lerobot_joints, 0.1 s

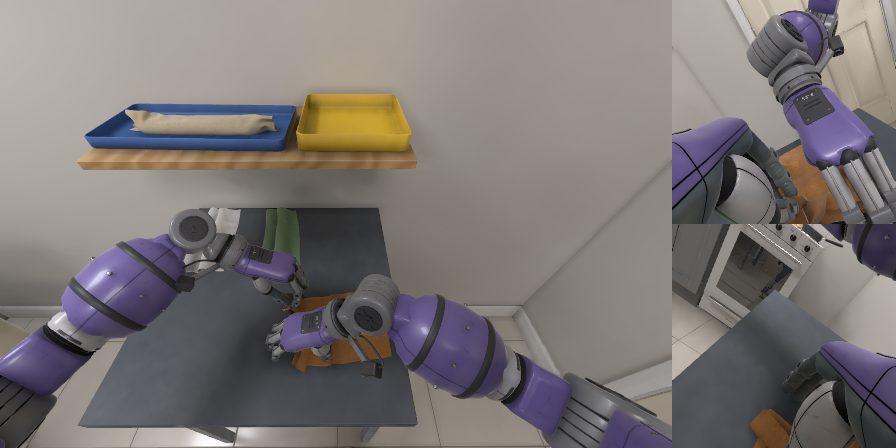R joints 52 26 -60 108 57 -60 -31, 347 67 20, 0 11 -99, 2 99 11, 79, tips 15 0 125, 21 94 126, 4 95 126, -13 94 122. L joints 55 39 -37 95 94 -75 -57, 427 91 87, -14 -24 -96, -4 97 -24, 0, tips 16 -42 123, 21 -56 125, 5 -55 125, -13 -52 122. Torso joints 436. Base. Head 0 45. Camera 166 0 561, 71 0 -70, 0 -100 0
{"right_j1.pos": 52.3, "right_j2.pos": 25.7, "right_j3.pos": -59.9, "right_j4.pos": 107.6, "right_j5.pos": 57.0, "right_j6.pos": -59.6, "right_j7.pos": -30.8, "right_grip.pos": 83, "right_thumb_x.pos": 15.0, "right_thumb_y.pos": 0.5, "right_thumb_z.pos": 125.2, "right_index_x.pos": 21.0, "right_index_y.pos": 94.3, "right_index_z.pos": 126.0, "right_middle_x.pos": 3.9, "right_middle_y.pos": 95.4, "right_middle_z.pos": 125.8, "right_ring_x.pos": -12.9, "right_ring_y.pos": 94.0, "right_ring_z.pos": 121.9, "left_j1.pos": 54.7, "left_j2.pos": 38.6, "left_j3.pos": -36.5, "left_j4.pos": 95.4, "left_j5.pos": 94.1, "left_j6.pos": -75.4, "left_j7.pos": -57.2, "left_grip.pos": 0, "left_thumb_x.pos": 15.9, "left_thumb_y.pos": -42.4, "left_thumb_z.pos": 122.5, "left_index_x.pos": 21.2, "left_index_y.pos": -56.1, "left_index_z.pos": 124.6, "left_middle_x.pos": 4.6, "left_middle_y.pos": -54.6, "left_middle_z.pos": 124.5, "left_ring_x.pos": -12.5, "left_ring_y.pos": -52.1, "left_ring_z.pos": 121.8, "t1.pos": 435.5, "forward.pos": 0.0, "left.pos": 0.0, "turn_left.pos": 0.0, "pan.pos": 0.0, "tilt.pos": 44.7}

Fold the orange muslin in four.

{"right_j1.pos": 50.9, "right_j2.pos": 27.4, "right_j3.pos": -58.7, "right_j4.pos": 107.7, "right_j5.pos": 60.4, "right_j6.pos": -56.4, "right_j7.pos": -34.4, "right_grip.pos": 77, "right_thumb_x.pos": 15.0, "right_thumb_y.pos": 3.2, "right_thumb_z.pos": 125.2, "right_index_x.pos": 21.0, "right_index_y.pos": 92.1, "right_index_z.pos": 125.5, "right_middle_x.pos": 3.9, "right_middle_y.pos": 92.1, "right_middle_z.pos": 125.2, "right_ring_x.pos": -12.9, "right_ring_y.pos": 90.4, "right_ring_z.pos": 121.8, "left_j1.pos": 54.7, "left_j2.pos": 38.6, "left_j3.pos": -36.5, "left_j4.pos": 95.4, "left_j5.pos": 94.1, "left_j6.pos": -75.4, "left_j7.pos": -57.1, "left_grip.pos": 0, "left_thumb_x.pos": 16.8, "left_thumb_y.pos": -54.1, "left_thumb_z.pos": 117.7, "left_index_x.pos": 20.6, "left_index_y.pos": -48.2, "left_index_z.pos": 121.7, "left_middle_x.pos": 4.7, "left_middle_y.pos": -52.1, "left_middle_z.pos": 123.3, "left_ring_x.pos": -12.5, "left_ring_y.pos": -52.5, "left_ring_z.pos": 121.7, "t1.pos": 435.5, "forward.pos": 0.0, "left.pos": 0.0, "turn_left.pos": 0.0, "pan.pos": 0.0, "tilt.pos": 44.7}
